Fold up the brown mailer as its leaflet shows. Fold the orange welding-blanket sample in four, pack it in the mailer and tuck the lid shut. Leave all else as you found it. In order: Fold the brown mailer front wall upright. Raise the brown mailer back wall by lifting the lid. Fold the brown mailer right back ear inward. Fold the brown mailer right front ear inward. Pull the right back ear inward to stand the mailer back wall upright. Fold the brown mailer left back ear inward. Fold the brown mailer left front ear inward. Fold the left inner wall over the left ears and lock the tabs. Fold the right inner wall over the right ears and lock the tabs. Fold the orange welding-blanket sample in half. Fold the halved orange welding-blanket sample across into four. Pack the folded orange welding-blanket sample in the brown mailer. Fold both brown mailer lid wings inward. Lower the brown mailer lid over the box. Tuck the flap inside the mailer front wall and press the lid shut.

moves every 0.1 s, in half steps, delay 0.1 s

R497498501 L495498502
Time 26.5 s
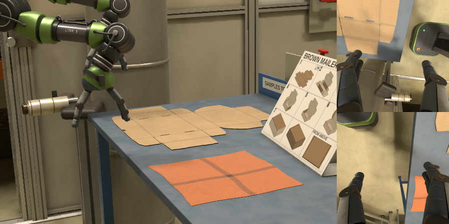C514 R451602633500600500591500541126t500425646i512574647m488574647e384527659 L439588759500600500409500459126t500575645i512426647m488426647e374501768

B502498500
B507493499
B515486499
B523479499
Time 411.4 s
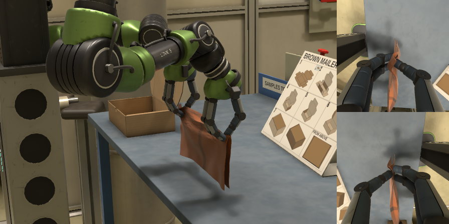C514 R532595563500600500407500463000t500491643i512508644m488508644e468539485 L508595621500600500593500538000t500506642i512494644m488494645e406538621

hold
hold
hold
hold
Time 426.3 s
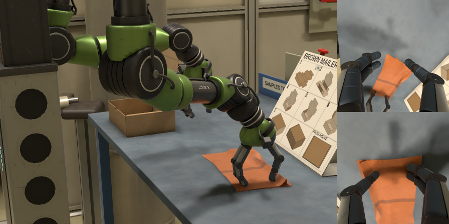C514 R555629580500600500403500476059t500461646i512537647m488537647e486547512 L521603652501600500583499556052t500535645i512466646m488466647e426545610

hold
R498500499
R498502499
R498504499
R498504499
R498504499
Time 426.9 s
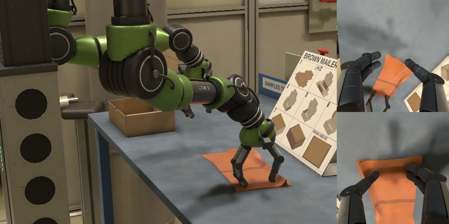C514 R554630580500600500403500476059t500461646i512537647m488537647e486547512 L521603652501600501583499555052t500535645i512466646m488466647e426545610

R498504499
R493504496500504500500
R487502495500510500500m500501500
R476502494500516500500i500501500
R467502493498520499500
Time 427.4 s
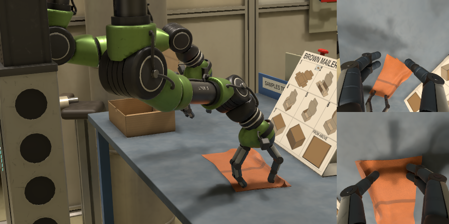C514 R553630580499600500402499479059t500461646i512537646m488537647e486547512 L521603652501600501583499555052t500535645i512466646m488466647e426545610

R459502491500524500500
R454502493500526500500i500502500
R451502494501528498500
R452502496501530498500
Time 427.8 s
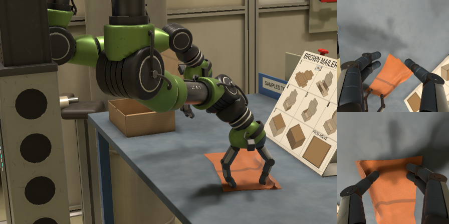C514 R547630579499600500400499493059t500461646i512537646m488537647e485547510 L521603652501600501583499556052t500535645i512466646m488466647e426545610

R451502498498530499500m500502500
R452504501500530500500
R452504504500530500500i500502501
R452502504500530500500
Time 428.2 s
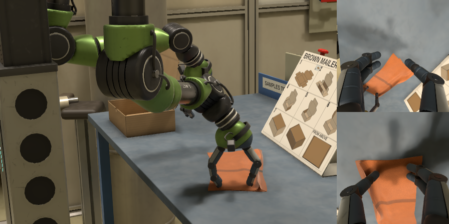C514 R539630579500600500401500511059t500461646i512537646m488538646e485547508 L521603652501600501583499556052t500535645i512466646m488466647e426545610

R450502507498530499500
R451504510498530499500
R452504512500530500500
R452502512499530502500
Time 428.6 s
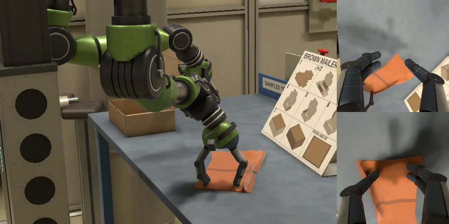C514 R532630580500600500404500527060t500461646i512537646m488538646e486547508 L521603652501600501583499555052t500535645i512466646m488466647e426545610

R453502515500530500500
R455502516500530500500
R455502519500530500500
R456502522500530500500
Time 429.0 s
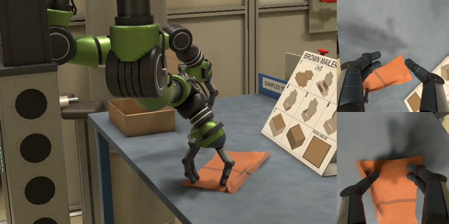C514 R523630583500600500411500545060t500461646i512538647m488538646e488547511 L521603652501600501583499556052t500535645i512466646m488466647e426545610

R457502524498528499500
R458502527498528499500m500500501
R458502527500530500500
R459502530499530502500
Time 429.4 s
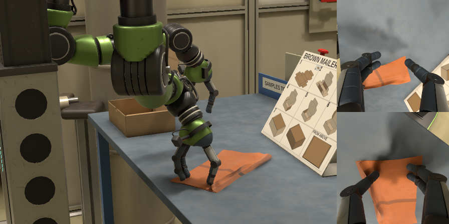C514 R516630588500600500420500560060t500461646i512538647m488538647e489547516 L521603652501600501583499556052t500535645i512466646m488466647e426545610

R460502531499530502500
R464502533498530499500m500501500
R467502532498528499500
R470502529500524500500
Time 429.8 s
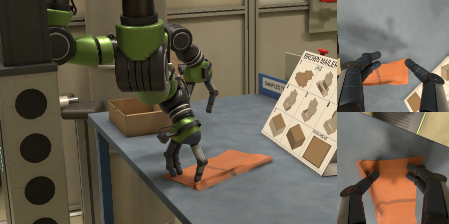C514 R509630593500600500432500573059t500461646i512538647m488537647e490547524 L521603652501600501583499556052t500535645i512466646m488466647e426545610

R478502524500520500500
R483502518500516500500
R488502509
R494502503
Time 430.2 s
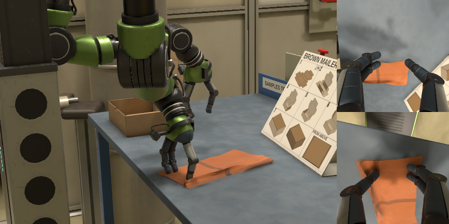C514 R506630597500600501441499581060t500461646i512538647m488538647e490546529 L521603652501600501583499556052t500535645i512466646m488466647e426545610

hold
hold
R503494499500494500500
R505484498500484500500
R513470498503474499500i500501500
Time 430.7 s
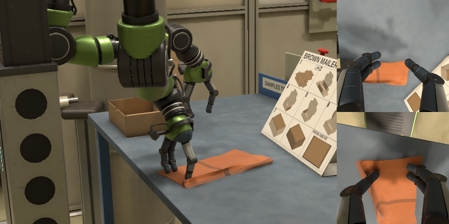C514 R505630598500600501441499581060t500461646i512538647m488538647e490546530 L521603652501600501583499556052t500535645i512466646m488466647e426545610

R518462496503466499500t500501500m500499500
R523468495504462500500i500498500
R527478497504460500500
R529488498504460500500 L499502490498498499500
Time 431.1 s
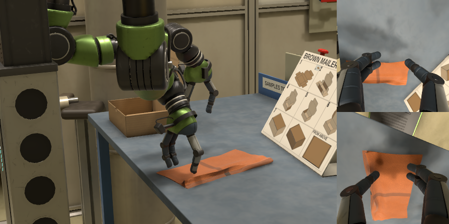C514 R508624598499600502427498569060t500462646i512539647m488538647e490547525 L521603652501600500583499556052t500535645i512466646m488466647e426545610

R529490498505460498500 L501508482496498500500t500501500i500499500
R529490498505460498500 L501514469494500499500
R527490497505460498500 L502518460494500499500
R529490498505460498500 L502520455495500497500
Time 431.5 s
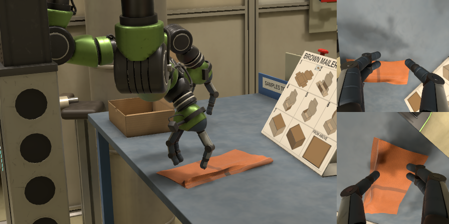C514 R514623597498600504413496549058t500462646i512537647m488537647e489547520 L522604650501600498583500556053t500536645i512466646m488466647e426545610

R528492495505460498500 L503522454493498496500i500499500m500499500
R529490498505458498500 L503522454493498496500
R529490498504458500500 L503522454492498498500
R528490499504460500500 L503522454492500498500
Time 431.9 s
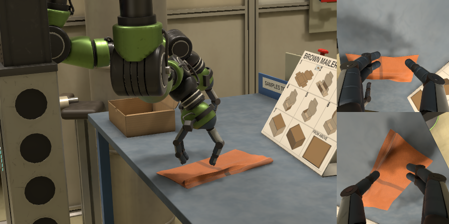C514 R519621597497600507404495526058t500462646i512537647m488537647e489547515 L522608642503600495582501557053t500536645i512465646m488465647e424544612

R530492500504460500500t500501500i500499500m500499500 L504524456492500498500t500501500m500499500
R529496505505460498500 L504524456493500496500
R531498510507460499500 L504524456495498497500
R529500514507460499500 L503526458494498499500
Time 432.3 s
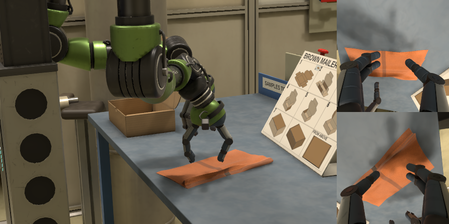C514 R523620597495600508400495504058t500462646i512537647m488537647e488547511 L523611635504600491582502557054t500536645i512465646m488465646e422544613

R529502514504460500500 L504526459494498499500
R528502515504460500500 L505528462
R530504516504460500500t500501500i500499500m500499500 L504530463496500498500
R531508519505460498500 L504532468496500498500
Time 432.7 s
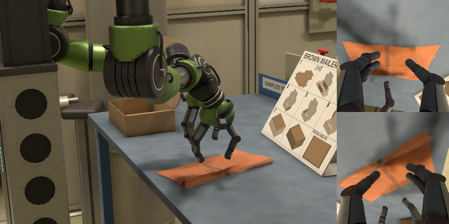C514 R529620600492599509403495476057t500463646i512537647m488537647e487547511 L524617627505599487582504558055t500537645i512465646m488464646e423544616

R529512518505460498500 L504534472496500498500
R525522516505462498500 L503538479496500498500
R521530512504466500500 L499540486
R515538506504476500500 L499534493
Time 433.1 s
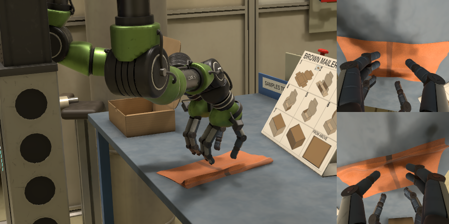C514 R535622604490599510412496453056t500463646i512536647m488536647e488547514 L525623622505599485582504558055t500537645i512465646m488464646e424545617

R508536502503484499500 L500526496
R500526500 L498514499
hold
hold
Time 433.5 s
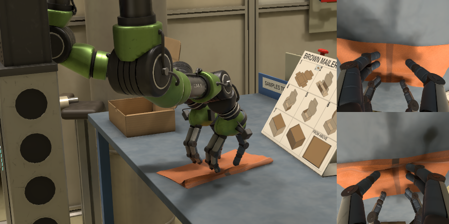C514 R537628605489599510418497443056t500463646i512536647m488536647e489547516 L525628621506599485582504557055t500537645i512465646m488464646e426545617

hold
hold
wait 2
R498502499 L499502497
R498506499 L499504497
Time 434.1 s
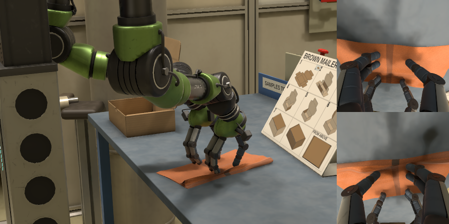C514 R536629605489599510418497443056t500463646i512536647m488536647e489547516 L525628621506599485582504557055t500537645i512465646m488464646e425545617

R498508499 L499506497
R498506499 L498506499
R498506499t500499500 L498504499
R498506499 L498504499
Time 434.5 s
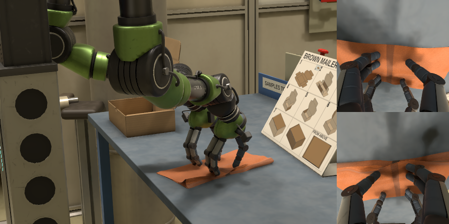C514 R536630605489599510418497443055t500464646i512536647m488536647e489547517 L525630621506599485582504557055t500537645i512465646m488464646e426545617

Ri500500499 L499504497
R498504499t500501500i500498500m500498500 Lt500499500i500501500m500501500
R498502499t500504499i500497499m500497499 L500504500t500496500i500503500m500503500
Rt500509499i500493500m500493499 Lt500491499i500507499m500507499
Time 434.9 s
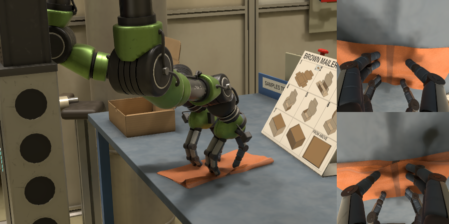C514 R536630605489599510418497443055t500464645i512536646m488535647e489547517 L525630621506599485582504557054t500536645i512465646m488465646e426545617

Rt500515497i500488499m500488498 Lt500484497i500513498m500512498
R498504499t500520495i500484497m500484497 Lt500479495i500517497m500516497
R498504499501500503500i500485497m500486497 Li500515498m500514498
Rt500508499i500491499m500492499 L498500499499500502500t500493499i500508499m500508499
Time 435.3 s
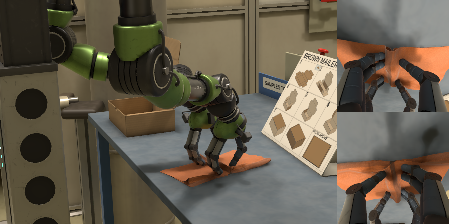C514 R536630605489599510418497443025t500481642i512524644m488522645e489547517 L525630621506599485582504557023t500519642i512478644m488478644e426545617

Rt500500501i500498500m500499500 Lt500501501i500501501m500501500
Rt500494503i500503502m500504502 Lt500507503i500496502m500496502
Rt500488504i500508503m500509503 Lt500512504i500491503m500491503
Rt500490504i500506503m500506503 Lt500509503i500493502m500494502
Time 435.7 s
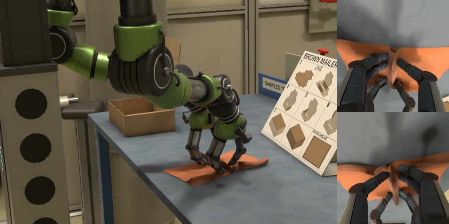C514 R536630605488599510418496443020t500482643i512519644m488520645e489547517 L525630621505599484582505557020t500518643i512482644m488480645e427545617

Rt500491503i500507503m500505501 L498502499t500507502i500492502m500495501
R499504497499500502500m500500501 Lt500502501i500495502m500499500
R499504497m500499500 Lt500502501
Rt500499501i500501501m500498500 L498504499499500502500t500498500i500501501m500503500
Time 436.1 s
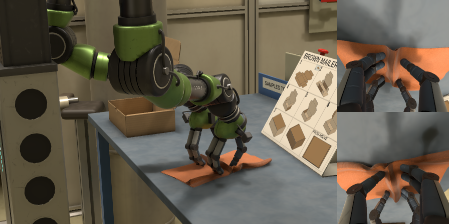C514 R536630605488599510418496443033t500474645i512524646m488525647e489547517 L525630621505599484582505557032t500525645i512476646m488475646e427545617

Rt500504499i500497500m500496499 Lt500491498i500506499m500508499
R498504499497500501500t500511497i500492498m500492498 Lt500484494i500512496m500513496
Rt500515495i500488497m500489497 Lt500483494i500514496m500513496
Rt500511497i500491498 Lt500491497i500509498m500508498
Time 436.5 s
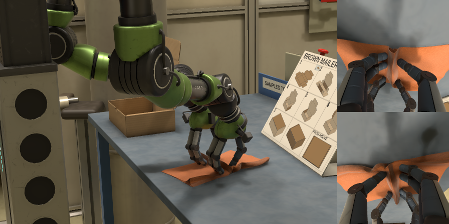C514 R536630605487599509418495443023t500480644i512520645m488520646e490547517 L525630621504599484582506557013t500514642i512483644m488484644e427545617

Rt500504499m500496499 Lt500500502i500502501m500502501
Rt500499502i500499501m500500501 Lt500505503i500498502m500498502
Rt500497502i500500501m500502501 Lt500505504i500497503
Rt500497502i500501501m500502501 Lt500504502m500498501
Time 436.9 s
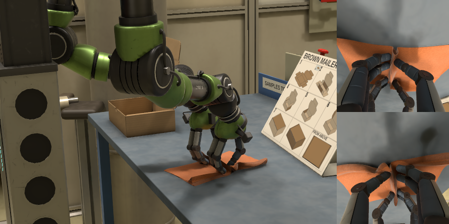C514 R536630605487599509418494443012t500486643i512515645m488514645e490547518 L525630621504599484582506557007t500512642i512488643m488487644e427545617

Ri500500501m500501501 Lt500503502i500497502m500498501
Rt500498501i500501501m500501501
Rm500501501 Lm500499501
R499502497501500503500t500501500i500499500m500499500 L498502499497500501500
R501504498500500504500t500505498i500496499m500495498 L497502501496500503500t500502501i500497502m500499501
R501504498499500506500t500511496i500492498m500491497 L499504502495500504500t500501501
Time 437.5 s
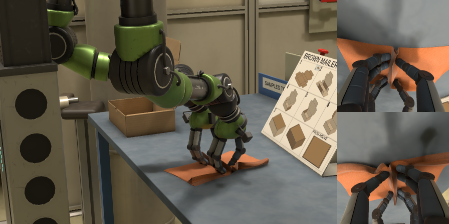C514 R536630605487599509418494443014t500484644i512515645m488516646e490547518 L525630621504599484582506557011t500514644i512488644m488485646e427545617

Rt500517492i500486495m500486494 Lt500495499i500502500m500505499
Rt500517492i500485495m500487495 L498504499498500504500t500488495i500508497m500511496
R499504497499500502500i500486495m500489496 Lt500481491i500514494m500517493
R499504497 Li500513495
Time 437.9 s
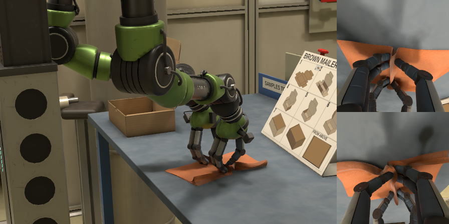C514 R536630605484598509418492443000t500493641i512511644m488508643e490547519 L525630621502598482582509557004t500510643i512489644m488489645e428545617

Lt500489495i500509497m500509496
Rt500512495 L499502502t500491496i500508498m500508497
Rt500511495i500489496m500491497 L499504502t500492497i500507499m500507498
Lt500493497i500506498m500506498
Rt500510496i500490497m500492497 L497504501t500494498i500505499
Rt500513494i500488495m500490496 Lt500489495i500509497m500510496
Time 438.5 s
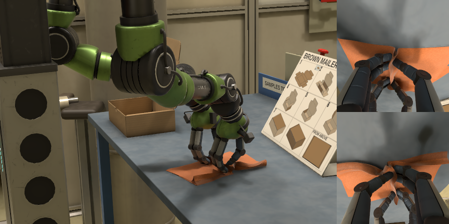C514 R537630605484598508418491443000t500493642i512510645m488508644e491547519 L525630621502598481582509557000t500507642i512492644m488491645e429546617

Ri500487495m500489496 Lt500487493i500510496m500511495
Rt500514493m500489495 Lt500485492i500512495m500513494
Li500513495
Rm500488495 Lt500485492
R499504497
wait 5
Ri500487494
hold
hold
R496500498 L497498501
R496496498498500499500 L497494501
R496490500 L497488501503500499500m500513494
R496484500 L498482499t500484492
R497478501 L498476499
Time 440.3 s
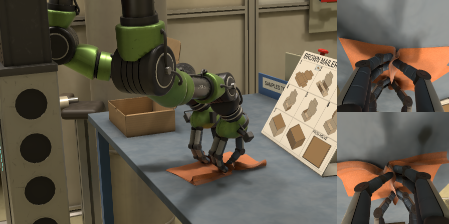C514 R536630605484598508418491443000t500493642i512508644m488508644e490547519 L525630621502598482581509557000t500507642i512492644m488491645e428546617

R498472499i500488495 L499472497500500500500
R498470499 L498468499m500514494
R499466497t500514493 L498468499
R498466499i500488495 L498466499
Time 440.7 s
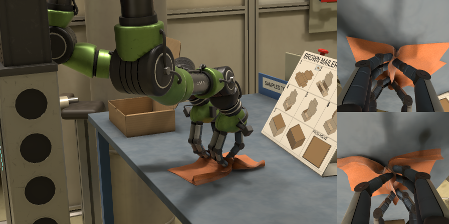C514 R536625605484598508418491443000t500493642i512508644m488508644e490547518 L525625621502598482582509557000t500507642i512492644m488491645e427545617

R498466499 L498466499
R498470499t500515493 L498470499i500513494
R499476497 L498476499
R499486497 L498484499
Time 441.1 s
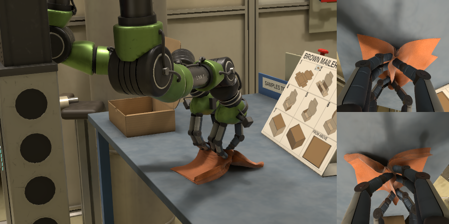C514 R536620605484598508418491443000t500493642i512508644m488508644e489547517 L525619621502598482582509557000t500507642i512492645m488492645e425545617

Ri500487494m500487494
hold
R498498499m500486494
hold
R498496499 L498498499
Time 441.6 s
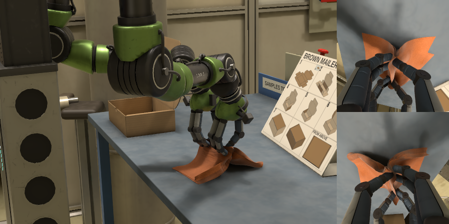C514 R536618605484598508418491443000t500493642i512508644m488509645e489547516 L525618621502598482582509557000t500507642i512492644m488492645e425545617

R496488498501500498500t500515492 L498488499
R495476497501502498500 L496476498501502498500
R490458497502504496500 L493460496502504496500
R488446498502504496500 L491448495502506496500
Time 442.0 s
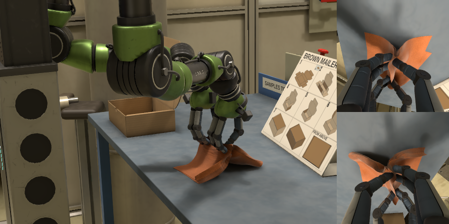C514 R536615605485598508418492443000t500493642i512508644m488508645e489547516 L525615621502598482582508557000t500507642i512492644m488492645e425545617

R486438497502504496500 L491440495502506496500
R484438496502506496500 L491440495502506496500
R481440494502506496500 L488440493502506496500
R477442492502508496500 L482442492501508498500
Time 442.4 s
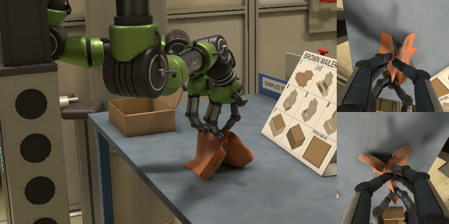C514 R534606605487599510416494446000t500493642i512508644m488508645e487547513 L524607620504599484584506554000t500506642i512492644m488492645e421544617

R470444488501508498500 L476444489501510498500
R465446485501510498500 L472446489501510498500t500485492
R463448484501510498500 L468448487502510496500
R461448483501512498500 L468448487502512496500
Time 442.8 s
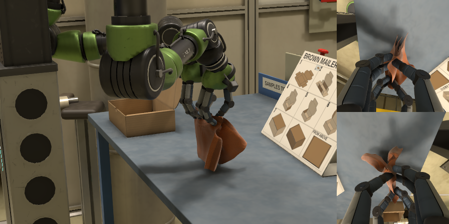C514 R529595603489599512413496450000t500493642i512507644m488508645e486547509 L520596619504599484587504549000t500506642i512492644m488493645e417543617

R461448483501512498500 L467448486502512496500
R460448485501512498500 L468448487501512498500
R463450484501510498500 L468448487501512498500
R463450484501510498500 L468448487501512498500
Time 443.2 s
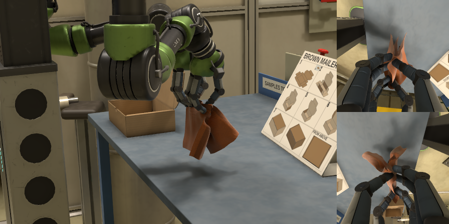C514 R522586600492599513410498457000t500493642i512507644m488508645e485546505 L514586616505599485590502543000t500506642i512492644m488493645e410540618

R463448484501510498500 L467450486501512498500
R463450484501512498500 L468450487501510498500
R468458487501510498500 L474458490501508498500
R475470491501508498500 L481468494501506498500
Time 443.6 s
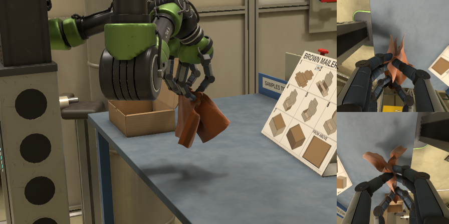C514 R516577597494599515407500463000t500493642i512507644m488508645e486546502 L509578614505599485593500537000t500506642i512492644m488493645e405538620

R485482494 L489482496
hold
hold
hold
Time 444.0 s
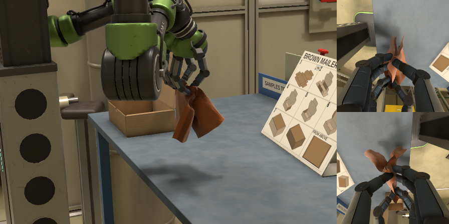C514 R513574597495599515406501465000t500493642i512507644m488508645e487546501 L507575614506599486594500535000t500506642i512492644m488493645e403537620

hold
hold
hold
hold
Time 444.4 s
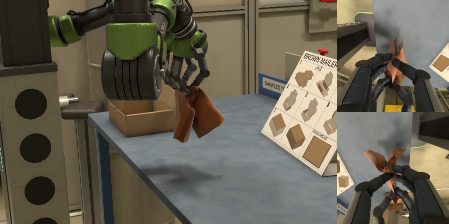C514 R513574597495599515406500465000t500493642i512507644m488508645e487546501 L507575614506599486594500535000t500506642i512492644m488493645e403537620

hold
hold
hold
hold
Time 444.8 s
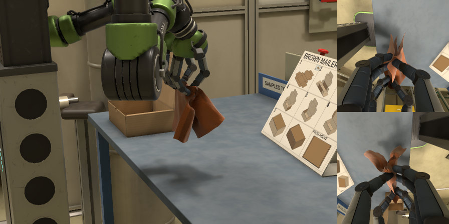C514 R513574597495599515406500465000t500493642i512507644m488508645e487546501 L507575614506599486594500535000t500506642i512492644m488493645e403537620

hold
hold
hold
hold
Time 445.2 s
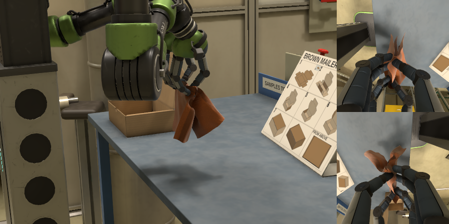C514 R513574597495599515406500465000t500493642i512507644m488508645e487546501 L507575614506599486594500535000t500506642i512492644m488493645e403537620

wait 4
B499503500
B497511500
B493522500
B489533501
B486543501
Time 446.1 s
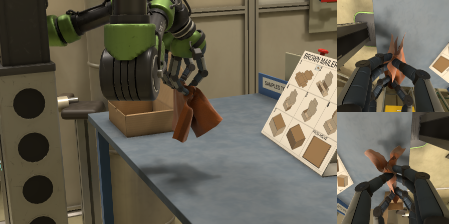C514 R512574598495599515406500465000t500493642i512507644m488508645e484546505 L506575615505599486594500535000t500506642i512492644m488493645e400537624

B484552501
R495498504498500499500 B482558500
B480562501
B479563501
